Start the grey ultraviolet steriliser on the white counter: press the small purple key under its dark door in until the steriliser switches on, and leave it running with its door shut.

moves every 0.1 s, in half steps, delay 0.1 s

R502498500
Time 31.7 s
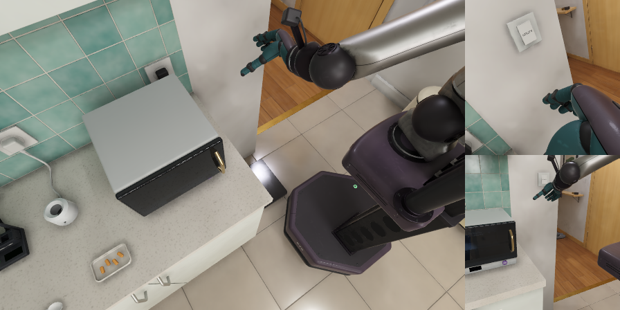C563 R504607375423559525531501595096t515488623i521606624m504606625r487607622l472604602e615537337

Rt507504501i500503499m500501500
Rt537527501i501509496m500509499r500504499
Rt558557487i503525486m500522495r499513495l497504497
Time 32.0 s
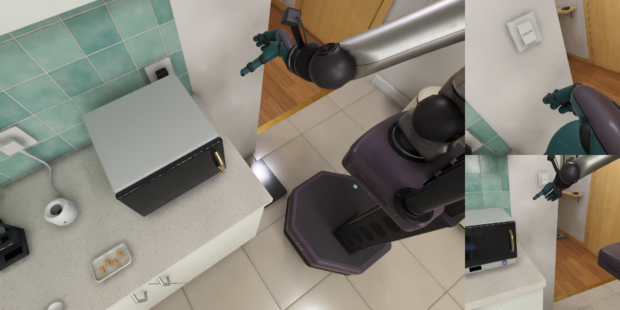C563 R504607375423559525531501595096t517489623i521606624m504606625r487607622l472604602e615537337

Rt550581467i505530479m500538482r497528485l494509493
Rt509587453i504527478m500535479r496531480l490516486
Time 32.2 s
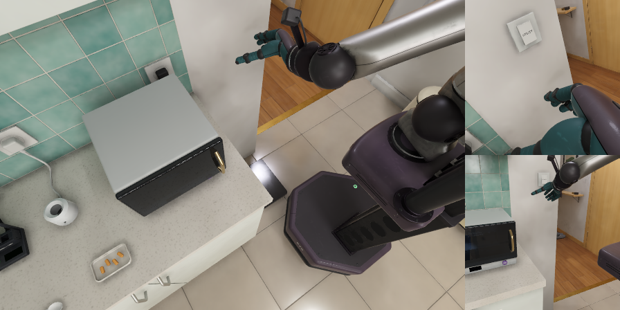C563 R504606375423559525531501595081t566526619i523622616m504623622r487616619l471605602e615537337

Rt485560464i503516485m501519487r496521484l491516485
Ri501505495m501506494l494508492
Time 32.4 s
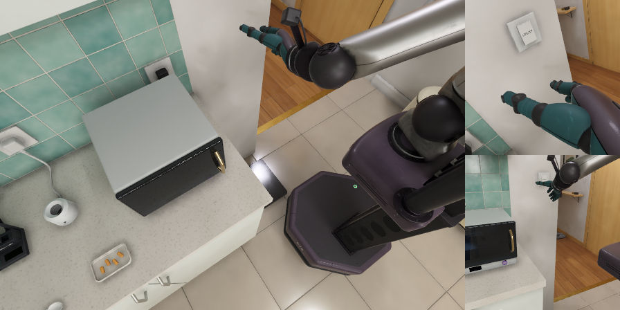C563 R504606375423559525531501595044t575584586i526637605m504648607r484638604l465615595e615537337

Rt490509496i501503497m500499501
Rt494498505i501491508m500469518r501488510l499499501
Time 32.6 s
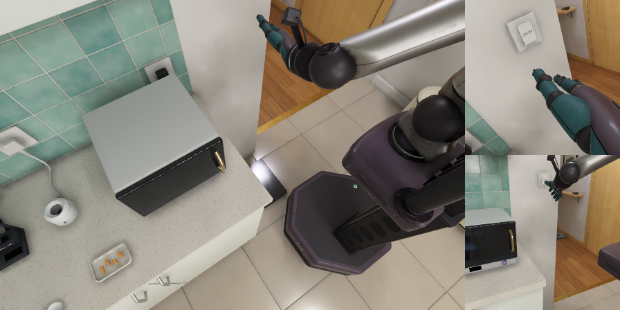C563 R504606375423559525531501595030t562600576i526641601m505650605r483642600l461619590e615537337

Rt490490513i503485512m500415512r504440521l503474514
Rt482483516i503478516m501396469r507402493l512433505
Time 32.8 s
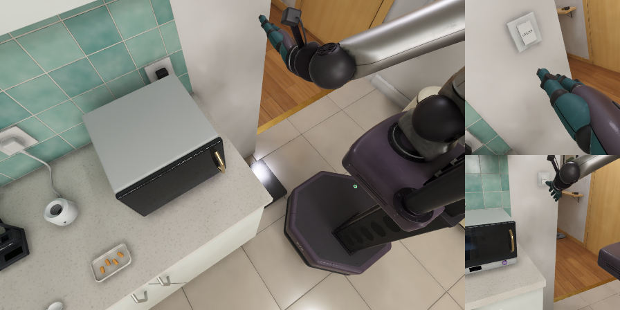C563 R504606375423559525531501595026t560600578i527639602m504642612r483640603l461618591e615537337

Rt474483512i502483511m501429441r506414450l516423471
Rt477490505m501476450r505458440l510451450
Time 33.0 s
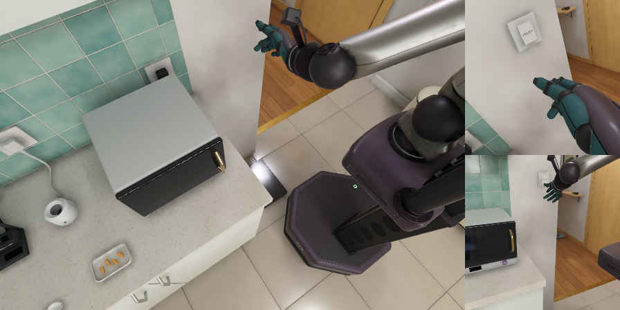C563 R504606375423559525531501595000t555588590i529626613m505564615r485579620l468587606e615537337

Rt486494500l506487462
Rt495494496i499493503m500500494l503501485
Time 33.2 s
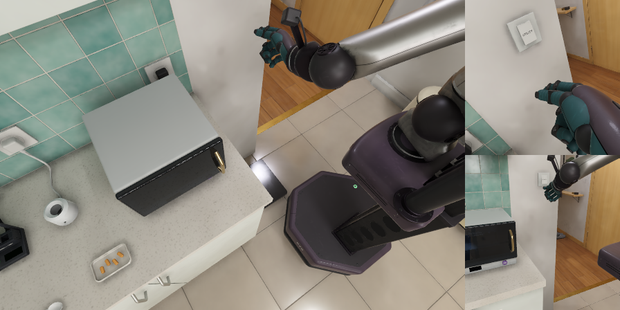C563 R504606375423559525531501595000t538586599i530617618m505540570r490536570l476536571e615537337

Rt503493498r500501497l501501495
R506510483503496496500t501497499
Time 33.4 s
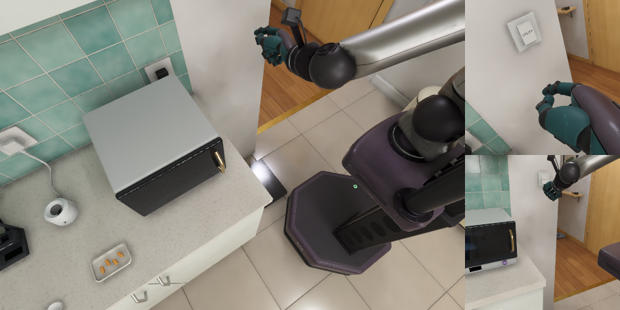C563 R504606375423559525531501595000t532582594i529614619m506540565r490537560l478537557e615537337

R510524455507492491500t500497500l500500499
R515542421512484486500
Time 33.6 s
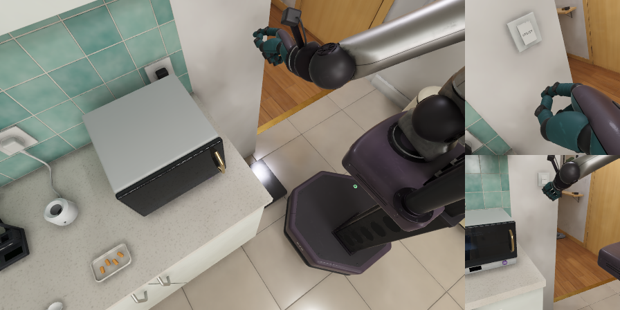C563 R505607374423559525531500595000t533580594i529610621m505540564r490538559l478538554e614537337

R519556396517480480500
R521566382519476477500
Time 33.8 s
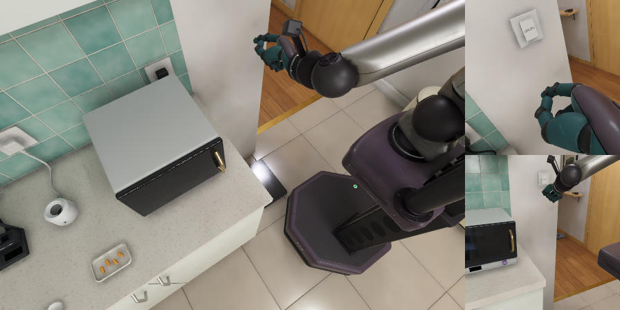C563 R505609369424561524528497596000t533579594i529610621m505540564r490538559l478538555e614537337

R522570376521474477500
R520572374522474475500
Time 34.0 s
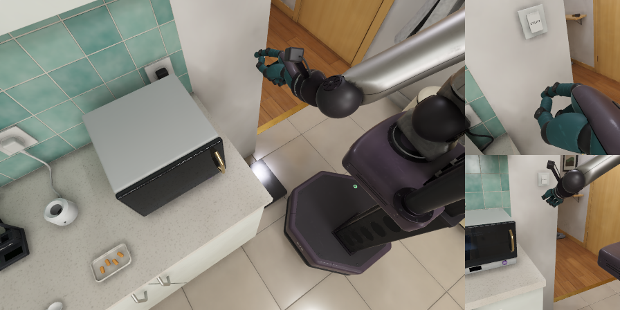C563 R507615360427564523522490597000t533578594i529610621m505540564r490538559l478538555e612537336

R518574375522474475500
R515576377522474475500
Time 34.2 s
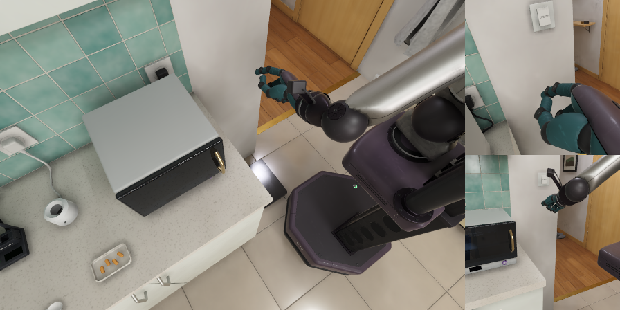C563 R509622348430568522512481598000t533578594i529610621m505540564r490538559l478538555e606538332

R513578379522474475500
R509578380522474475500e430524436
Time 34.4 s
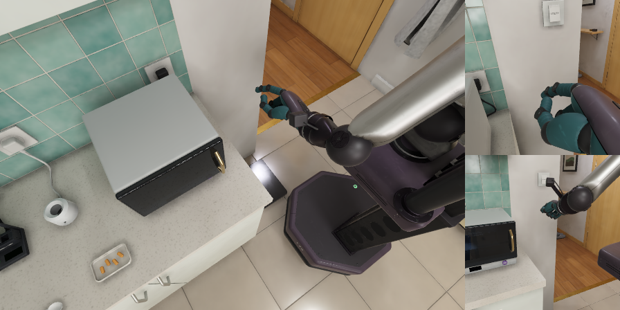C563 R510628338433572521504475597000t533578594i529610621m505540564r490538559l478538555e601539328

R505578381522474473500e429530427
R500580385522472473500
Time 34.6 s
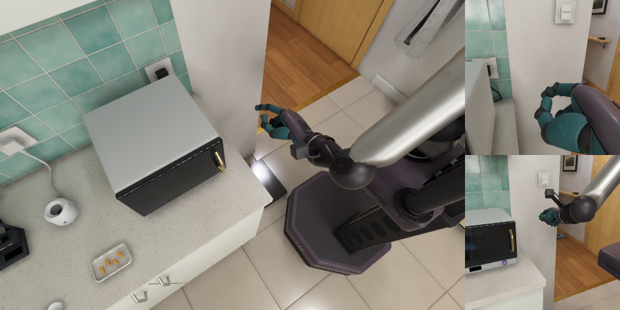C563 R511633331436574521497470595000t533578594i529610621m505540564r490538559l478538555e598540326

R496582388522472475500
R487586395520474475500
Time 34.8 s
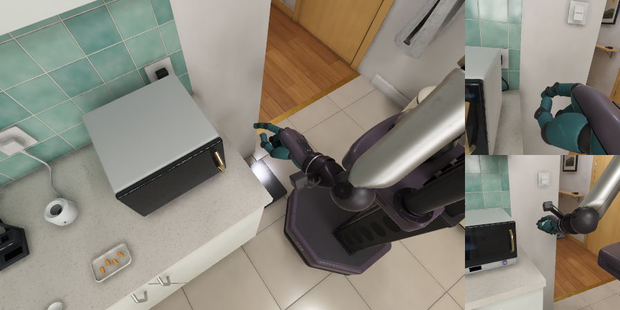C563 R511639322440577522488465593000t533578594i529610621m505540564r490538559l478538555e592543320

R480588398520474475500
R470588409520474475500e418564440
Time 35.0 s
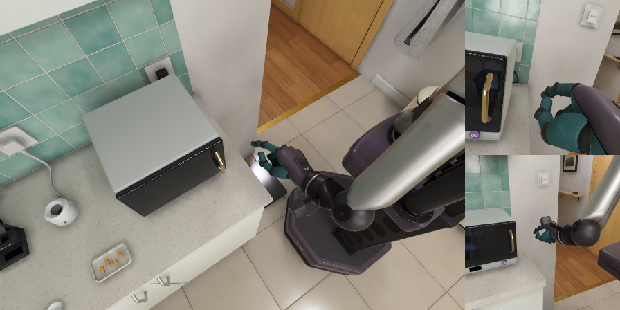C563 R510647311445580522477460588000t533578594i529610621m505540564r490538559l478538555e584549310

R463588418520474475500e418568448
R459582436519476478500
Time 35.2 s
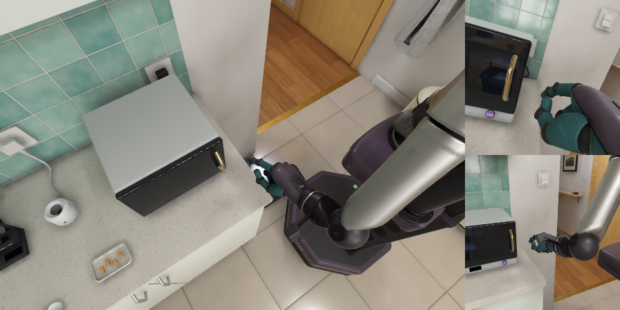C563 R508655304449583523468456584000t533578594i529610621m505540564r490538559l478538555e578554306

R458570454515480482500
R468552469510486487500
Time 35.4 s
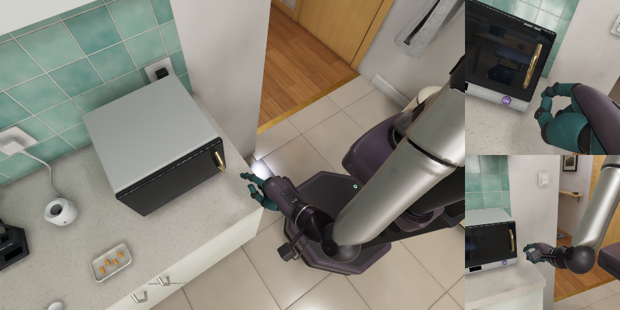C563 R505661299453584525460454579000t533578594i529610621m505540564r490538559l478538555e572559302

R480530485505492493500
hold
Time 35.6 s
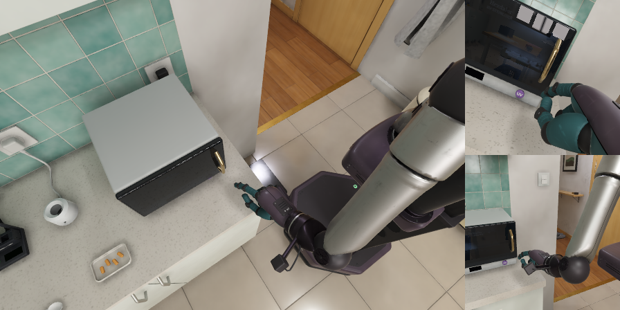C563 R503665297454585526456454577000t533578594i529610621m505540564r490538559l478538555e571561301

hold
hold
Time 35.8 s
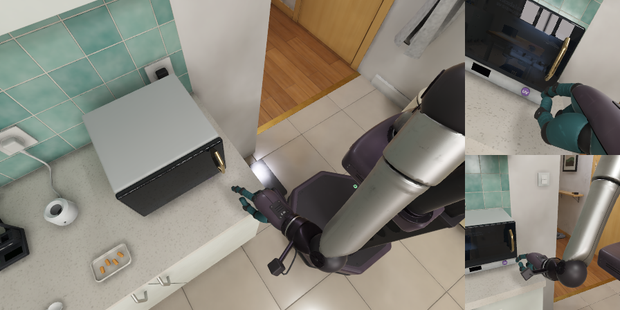C563 R502666296455586526454453576000t533578594i529610621m505540564r490538559l478538555e570562301

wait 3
R502496502
hold
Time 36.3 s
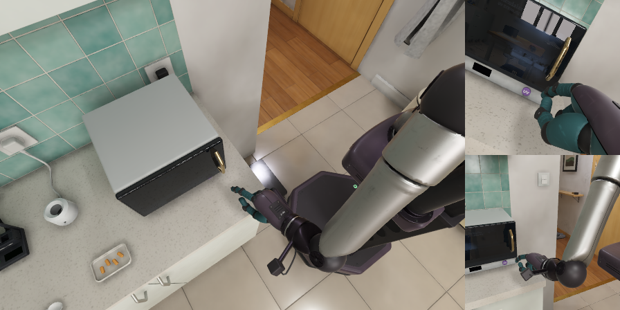C563 R502667296455586526454453576000t533578594i529610621m505540564r490538559l478538555e569562301

hold
hold
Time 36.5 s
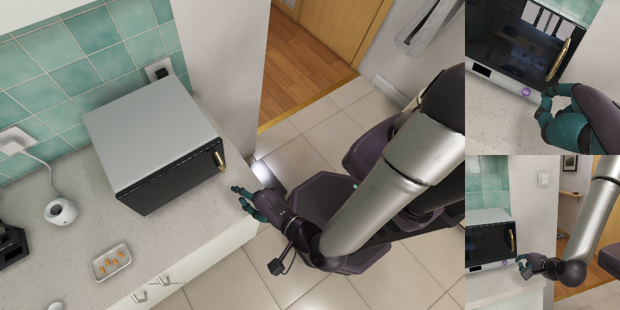C563 R502666296455586526454453576000t533578594i529610621m505540564r490538559l478538555e570562301

R497504504
R476530513
R450558523
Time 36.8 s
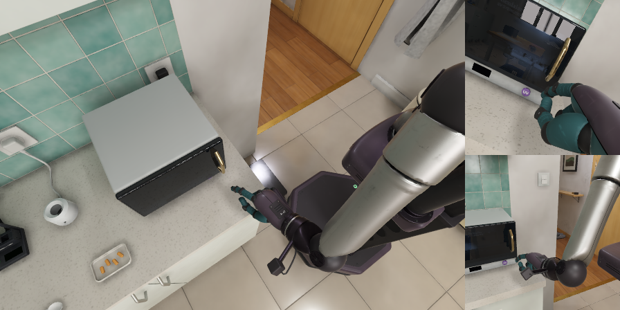C563 R501666296455586526454453576000t533578594i529610621m505540564r490538559l478538555e570562301

R433572531500500498500
R430570537
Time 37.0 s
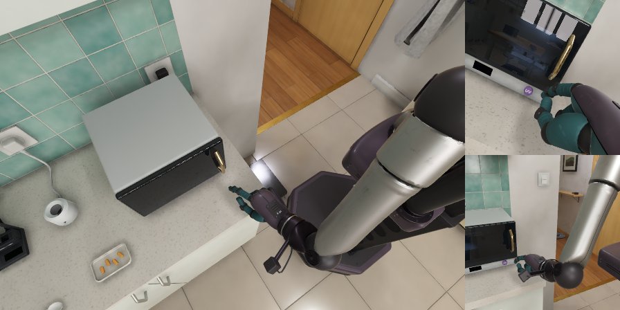C563 R499670297455586526454453576000t533578594i529610621m505540564r490538559l478538555e567565300

R440552542
R451534546500502500500
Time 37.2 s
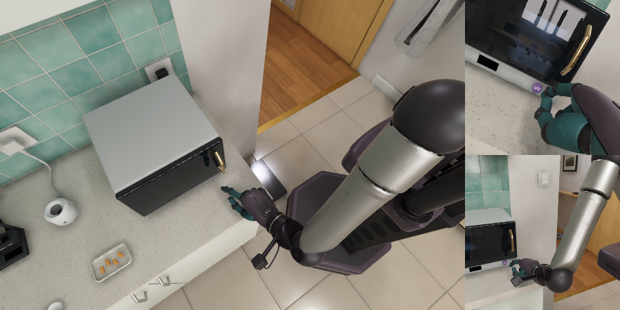C563 R491677300456586526454453576000t533578594i529610621m505540564r490538559l478538555e560571300

R464518541
R475508537
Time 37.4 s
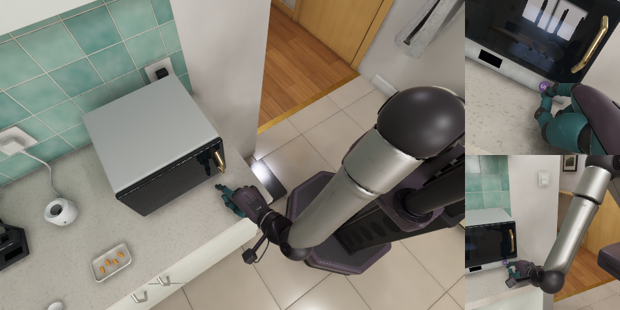C563 R487680304456586526454454576000t533578594i529610621m505540564r490538559l478538555e558573301

R482502530
R487500522
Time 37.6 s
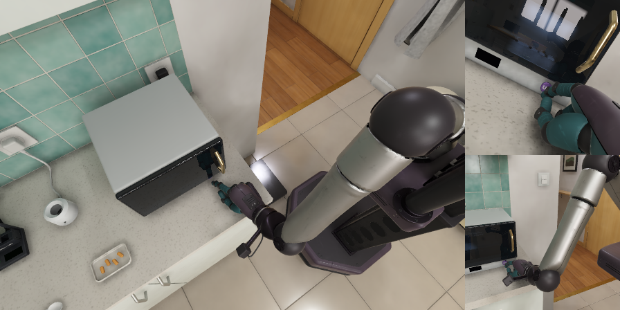C563 R485680306456586526455454576000t533578594i529610621m505540564r490538559l478538555e557574302

R492500515
hold
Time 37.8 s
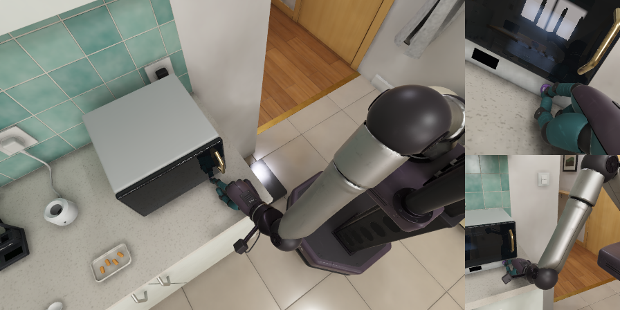C563 R484680308456586526455453576000t533578594i529609621m505540564r490538559l478538555e557574302

hold
hold
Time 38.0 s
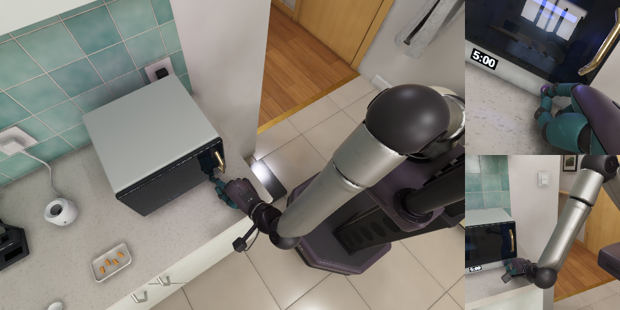C563 R484680308456586526455453576000t533578594i529609622m505540564r490538559l478538555e556574302

hold
R510498487i500502499
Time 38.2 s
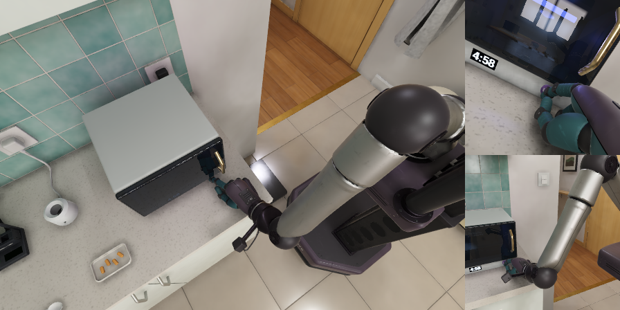C563 R484680309456586527455453576000t533578594i529608622m505540564r490538559l478538555e556574302

R522494471
R547484450i500503499e526488473
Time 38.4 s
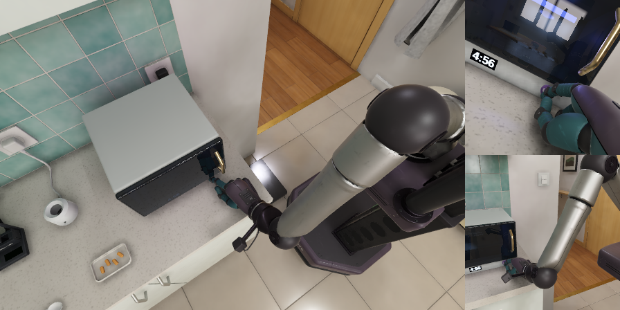C563 R484680308456586527455453576000t533578594i529609621m505540564r490538559l478538555e557574302

R570468435i500501500
R593452428
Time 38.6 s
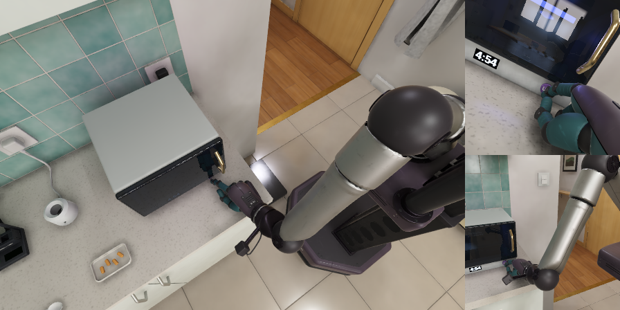C563 R486680305456586527455453576000t533578594i529611621m505540564r490538559l478538555e558573301

R609440431i500499501
R612432437
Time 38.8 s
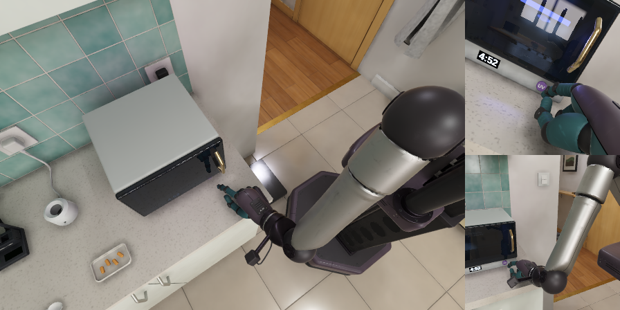C563 R495676298456586526455454576000t533578594i529611621m505540564r490538559l478538555e564568298

R609432447i500499500
R593440459e538460516
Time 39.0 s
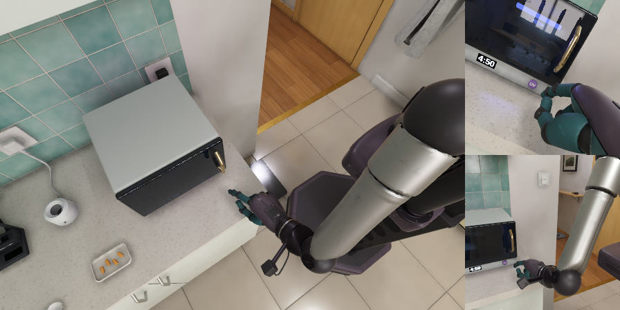C563 R502672294456586526455453576000t533578594i529611622m505540564r490538559l478538555e567566298

R571454468e524472516
R545470482e510484512
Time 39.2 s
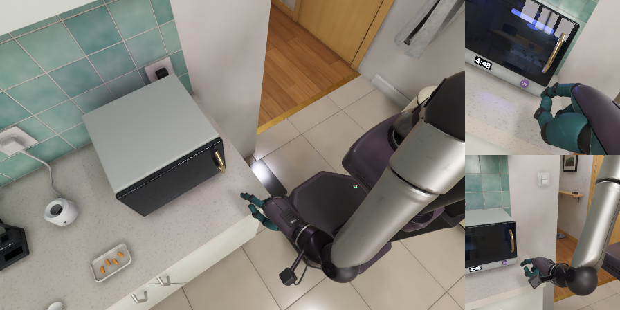C563 R511666290456586526455453576000t533578594i529610621m505540564r490538559l478538555e572561300

Re505494505
hold
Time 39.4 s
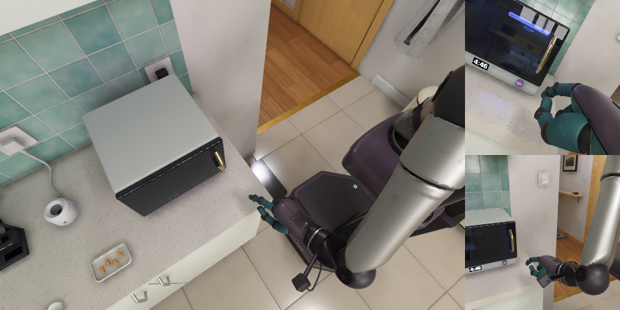C563 R514664289456586526455453576000t533578594i529610621m505540564r490538559l478538555e572560300

hold
hold
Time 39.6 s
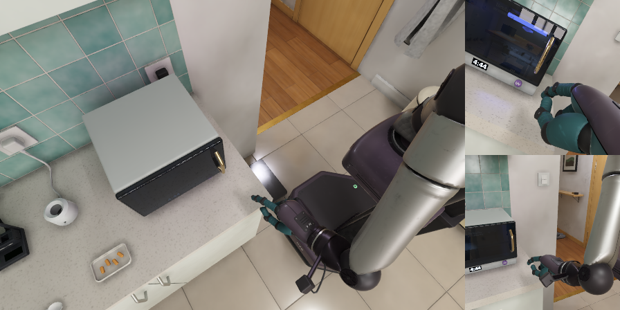C563 R515663288456586526455453576000t533578594i529610621m505540564r490538559l478538555e573560301

hold
hold
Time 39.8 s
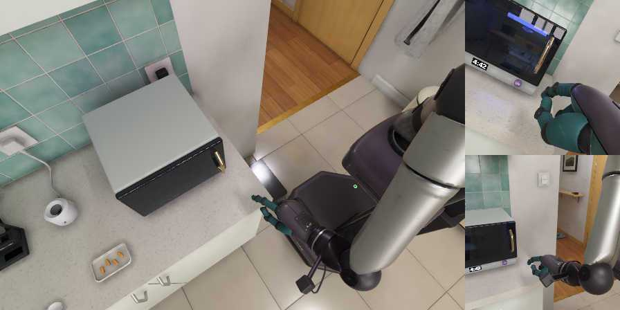C563 R515663288456586526455453576000t533578594i529610621m505540564r490538559l478538555e573560301

hold
hold
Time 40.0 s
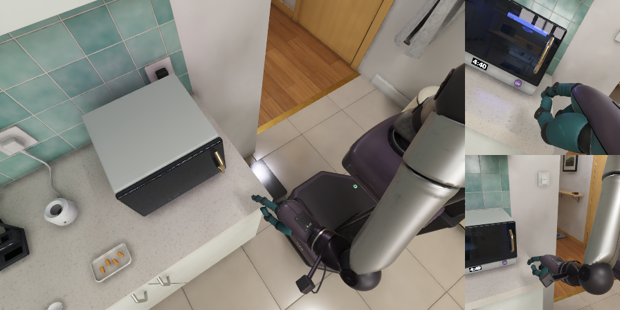C563 R515663288456586526455453576000t533578594i529610621m505540564r490538559l478538555e573560301

hold
hold
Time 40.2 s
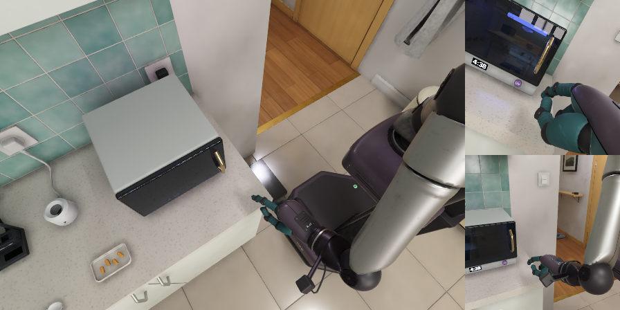C563 R515663288456586526455453576000t533578594i529610621m505540564r490538559l478538555e573560301

hold
hold
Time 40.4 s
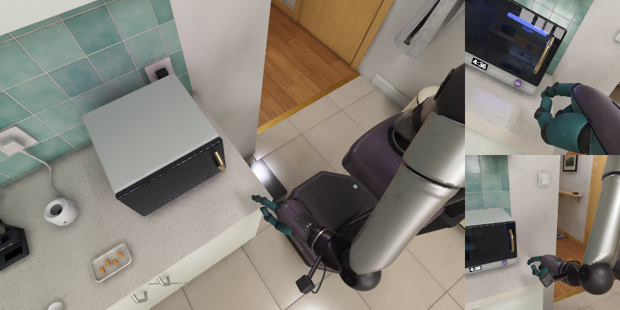C563 R515663288456586526455453576000t533578594i529610621m505540564r490538559l478538555e573560301

hold
hold
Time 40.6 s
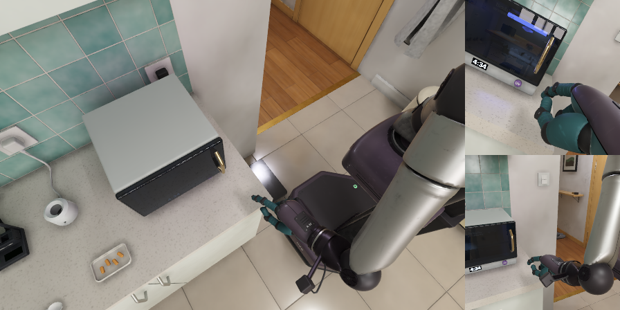C563 R515663288456586526455453576000t533578594i529610621m505540564r490538559l478538555e573560301

hold
hold
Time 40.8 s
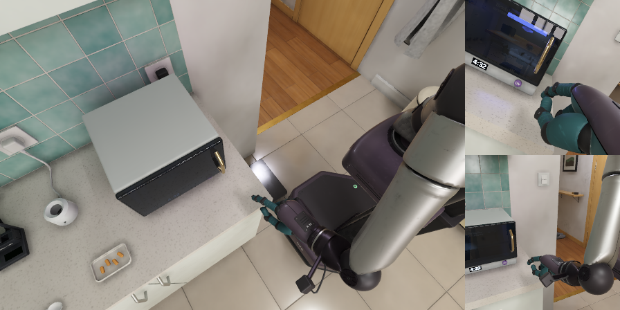C563 R515663288456586526455453576000t533578594i529610621m505540564r490538559l478538555e573560301

hold
